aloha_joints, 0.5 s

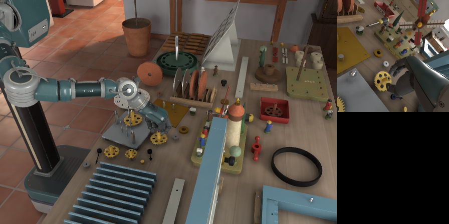R joints 68 41 -82 75 54 -47 35, 684 -187 866, -1 -1 -100, 99 15 -1, 25, tips 15 27 124, 24 67 125, 6 67 125, -10 40 66, -21 39 59. Torso joints 731. Base. Camera 952 -995 1622, -21 76 -62, 97 25 -2
[1.180, 0.712, -1.435, 1.302, 0.946, -0.823, 0.619, 0.26, 0.015, 0.027, 0.124, 0.024, 0.067, 0.125, 0.006, 0.067, 0.125, -0.010, 0.040, 0.066, -0.021, 0.039, 0.059, 0.731, 0.000, 0.000, 0.000]

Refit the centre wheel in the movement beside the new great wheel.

[1.150, 0.688, -1.436, 1.273, 0.903, -0.795, 0.651, 0.10, 0.015, 0.035, 0.124, 0.024, 0.059, 0.125, 0.006, 0.059, 0.125, -0.010, 0.040, 0.065, -0.021, 0.039, 0.059, 0.731, 0.000, 0.000, 0.000]
